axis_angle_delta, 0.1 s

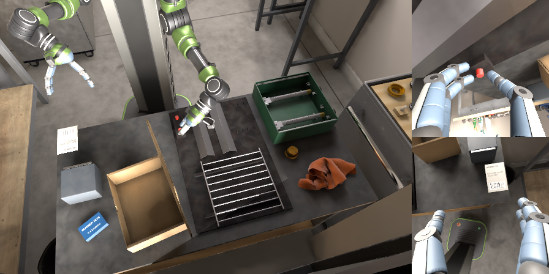R 373 -143 219, 48 13 -87, 26 -97 0, 126, tips 0 -75 146, 12 74 147, -12 74 147. L 426 264 47, 0 -50 -87, 93 -33 19, 26, tips 0 20 146, 12 -28 149, -12 -19 147. Base. Camera 1009 386 982, -50 -2 -86, -5 100 0

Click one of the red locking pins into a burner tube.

right position: 0.0 0.0 0.0; rotation: -1.00 -0.03 -0.01 0.1
left position: 0.0 -0.1 1.3; rotation: -0.95 0.09 0.28 0.2; gripper: 2.8; thumb: 0.0 0.0 0.0; index: 0.0 0.1 0.0; middle: 0.0 0.0 0.0
base: 0.0 0.0 0.0
